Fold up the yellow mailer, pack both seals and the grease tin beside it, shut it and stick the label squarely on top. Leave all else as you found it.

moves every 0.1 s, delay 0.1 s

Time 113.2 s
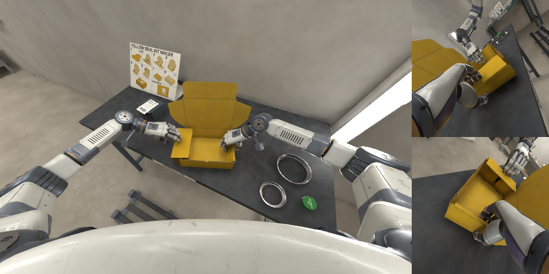C553 R531654345505600500400505506024t516529623i521567625m504569625r488566621l472567610e613592293 L457644350541591506409541509046t516474624i521412625m504413625r488419622l473418609e385599280 E500554

Rt500508498i499492498m500496499 Li500510500
Rt500510497i499491498m500496499r500497500l500498500 Lm500507500
R504504502t501512497i500490498m500496499r500497499l500498500 Lm500508499
R505504502500500501500i500490498m500496499r500496499
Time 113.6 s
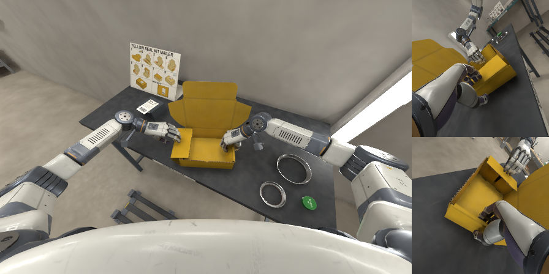C553 R531654345506600500400506506022t515530623i521566625m504567625r488565621l472564610e612591294 L457644350541591506409541509045t516474624i521413625m504414625r488419622l473418609e385599280 E500554

R506504501500500506500t501513496i500489497
R507504501500500510500t501514496i499488497m500495499 Li500509500m501508499
R508504501500500513500t501516495i499487496m500494498l500499500
R508503501500500514500
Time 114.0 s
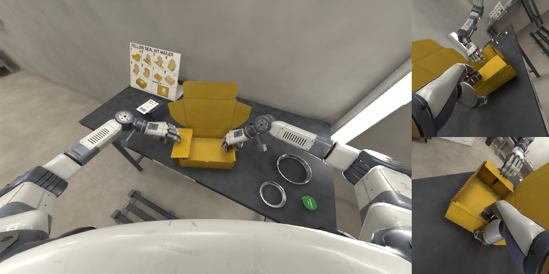C553 R532654344493600500400493506019t515532623i521566625m504567625r487566621l472563610e615593289 L457644350542591506409541509045t516474624i521413625m504415624r488419622l473418609e385599280 E500554

R507503502501500514500t502516495i500484495m501492497r501494498l501497499 Li500508500
R507502502501500513500
R506502502500501509500t502517495i500483495m501492497l501496499 Lm501508500
hold
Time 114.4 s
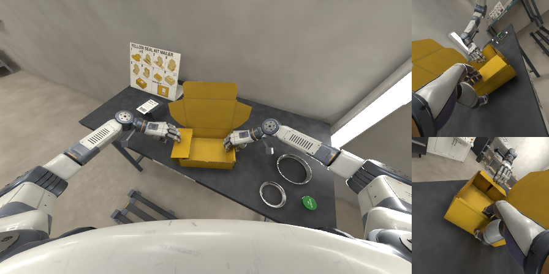C553 R533654344476597501403476505017t515534622i521565625m504566625r488565621l472564610e617596284 L457644350541591506409541509045t516474624i521413625m504415624r488419622l473418609e385599280 E500554

Rt502518494i499483494m500492497
hold
Rt502520493i499482494m500492497r500494499 Li499507500
Rt502521492i499482493m500492497l500496499
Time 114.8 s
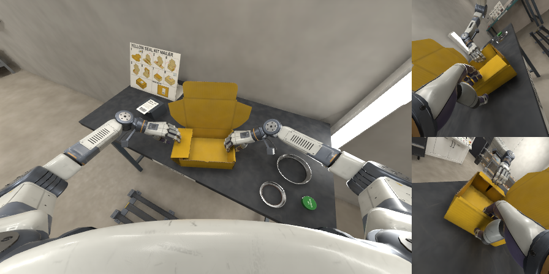C553 R533654344476597501403476505014t516535622i522563625m504564625r488564621l472563609e617596284 L457644350541591506409541509045t516474624i521413625m504415624r488419622l473418609e384599280 E500554

Rt502522491i498481493m500491497
Rt502523491i498481493r500494498l500496499
Rt503524490r501494498l501496499
Rt503525490i500481493m501492497r501494498 Lm501509501
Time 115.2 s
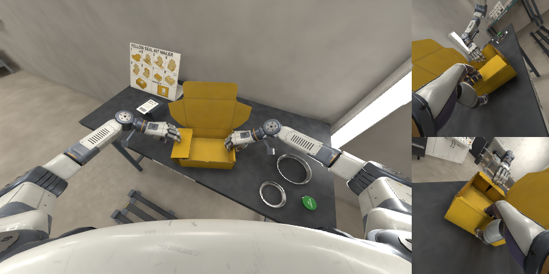C553 R533654344476597501403476505009t515536622i521560625m504561624r488561621l472562609e617596284 L457644350541591507409541509045t516474624i521413625m504415624r488419622l473418609e384599280 E500554

Rt504527488i499481492m501492496 Li499506500
hold
Rt503526488i499483493m500493498r500496499l500497499
hold
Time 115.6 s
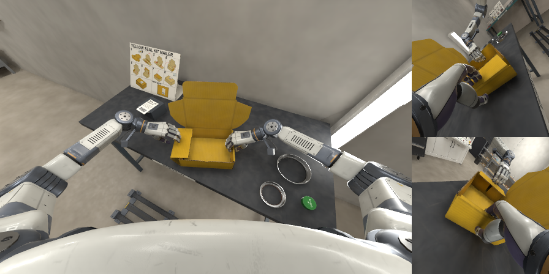C553 R534654344476597501403476505004t515539622i520557624m505558623r488559620l472561609e617596284 L457644350541591507409541509044t516474624i521414625m504415624r488419622l473418609e384599280 E500554

Li500504500
Rm500493497r500495499
Rl500497500 L499512500
L501509499496500501500i500503500
L502506499493501497500m500508500e504501505
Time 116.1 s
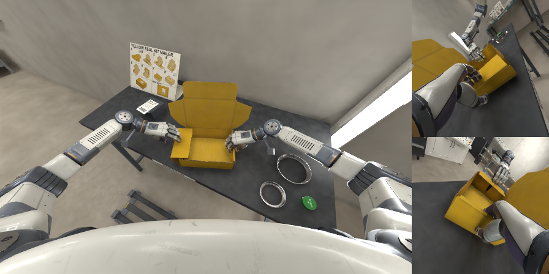C553 R534654344476597501403476505004t516538622i522557625m504558624r488558621l472561609e617596284 L457644350541591507409541509044t516474624i521414625m504415625r488419622l473418609e384600280 E500554

Rr501494498l500496499 L503503499492501495500i500501500
L505501499493501495500i500498500
L511502499496501492500i501500500m501502500
L518505499498501491500i500503500m501499501
